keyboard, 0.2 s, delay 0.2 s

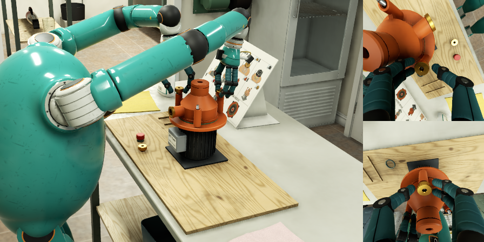R 152 581 1517, -17 98 -9, 36 -2 -93, 34, tips 0 -26 145, 12 25 146, -12 26 147. L 10 582 1528, 16 98 -10, -97 17 18, 34, tips 0 26 145, 12 -26 146, -12 -26 147. Base. Camera 813, 2 42 91, 100 -4 0

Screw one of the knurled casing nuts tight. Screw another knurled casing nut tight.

R> s1 i4 q23 j2 L> d1 s1 k3 q23 j3
